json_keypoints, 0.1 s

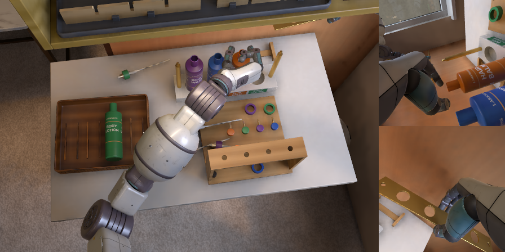R 910 -426 268, 4 1 -100, 99 14 5, 40, tips 21 28 153, 30 88 155, 6 88 154. L 823 -150 232, 94 -11 -33, 11 99 -3, 20, tips 21 -30 153, 22 -87 155, 9 -54 93. Base. Camera 263 77 1195, 33 -4 -94, -13 -99 0
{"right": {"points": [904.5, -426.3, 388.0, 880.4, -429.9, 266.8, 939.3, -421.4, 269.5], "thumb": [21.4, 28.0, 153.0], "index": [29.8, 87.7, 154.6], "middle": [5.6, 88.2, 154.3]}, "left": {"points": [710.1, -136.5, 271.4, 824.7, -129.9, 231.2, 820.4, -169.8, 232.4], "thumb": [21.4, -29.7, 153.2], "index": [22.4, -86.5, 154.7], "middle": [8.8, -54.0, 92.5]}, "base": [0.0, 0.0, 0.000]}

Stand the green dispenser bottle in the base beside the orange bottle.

{"right": {"points": [903.9, -425.8, 389.9, 887.2, -428.4, 269.0, 931.4, -422.0, 271.0], "thumb": [25.4, 64.6, 140.9], "index": [29.1, 62.6, 147.4], "middle": [6.5, 75.4, 150.3]}, "left": {"points": [707.6, -110.0, 314.0, 816.5, -105.0, 259.9, 811.4, -145.1, 261.0], "thumb": [21.2, -29.9, 153.2], "index": [22.3, -86.6, 154.8], "middle": [8.8, -54.1, 92.7]}, "base": [0.1, 0.0, 0.000]}
